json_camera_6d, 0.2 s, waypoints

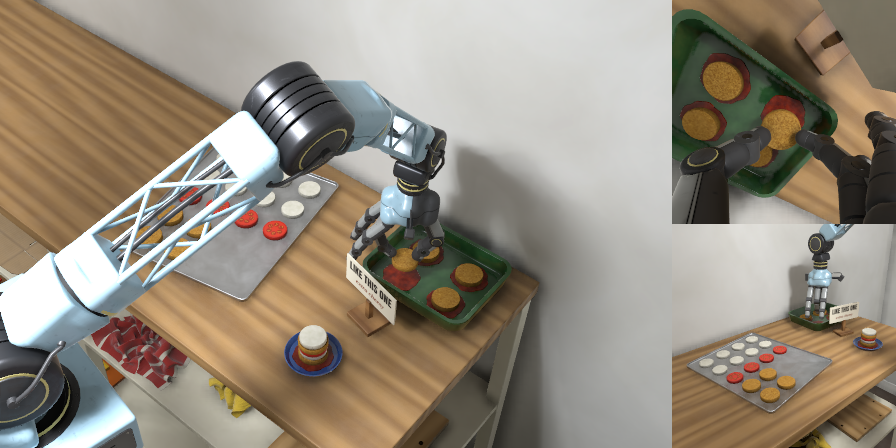R 138 53 1722, -3 71 71, -99 -12 8, 29, tips 0 -28 176, 30 103 173, 0 24 177, -30 103 172. Base. Camera 2195, 1 -71 -70
{"arm": {"position": [0.138, 0.053, 1.722], "rotation": [-0.136, 0.696, -0.705, -0.990, -0.115, 0.078], "gripper": 0.029, "thumb": [0.000, -0.028, 0.176], "index": [0.030, 0.103, 0.173], "middle": [0.000, 0.024, 0.177], "ring": [-0.030, 0.103, 0.172]}, "base": [0.000, 0.000, 0.000]}

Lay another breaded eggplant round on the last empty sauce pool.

{"arm": {"position": [0.137, 0.059, 1.729], "rotation": [-0.135, 0.696, -0.705, -0.991, -0.111, 0.080], "gripper": 0.015, "thumb": [0.000, -0.026, 0.175], "index": [0.030, 0.103, 0.172], "middle": [0.000, 0.022, 0.177], "ring": [-0.030, 0.102, 0.172]}, "base": [0.000, 0.000, 0.000]}
